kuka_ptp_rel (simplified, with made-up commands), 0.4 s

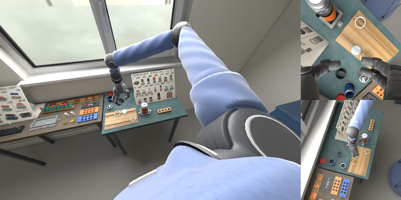R joints 100 37 -113 104 -71 4 49, 749 -195 123, -1 2 -100, -29 96 2, 49, tips 0 -36 159, 15 35 161, -15 35 160. Torso joints 665. Head -35 46. Camera 123 -52 761, 57 -39 -72, -57 -82 0

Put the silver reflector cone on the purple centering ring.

PTP_REL {A1 -2.57, A2 -10.85, A3 -1.25, A4 -13.31, A5 2.52, A6 2.84, A7 -10.89}
